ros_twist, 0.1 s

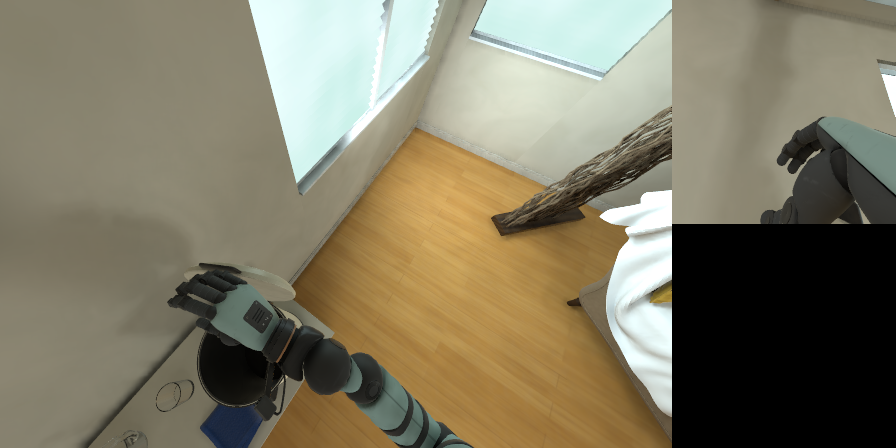R 447 57 1447, 85 39 -34, 47 -28 84, 50, tips 15 14 124, 23 79 125, 5 80 126, -14 80 122, -35 80 109. Base. Camera 236 -51 1839, 25 -36 -90, -82 -57 0

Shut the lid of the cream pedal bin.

twist: {linear: {x: 0.006, y: -0.101, z: 0.037}, angular: {x: 1.12, y: 0.05, z: -0.05}}
gripper: {position: 0.050}
thumb: {thumb_x: 0.000, thumb_y: 0.000, thumb_z: 0.000}
index: {index_x: 0.000, index_y: 0.000, index_z: 0.000}
middle: {middle_x: 0.000, middle_y: 0.000, middle_z: 0.000}
ring: {ring_x: 0.000, ring_y: 0.000, ring_z: 0.000}
little: {little_x: 0.000, little_y: 0.000, little_z: 0.000}
cmd_vel: {linear: {x: 0.000, y: 0.000}, angular: {z: 0.00}}
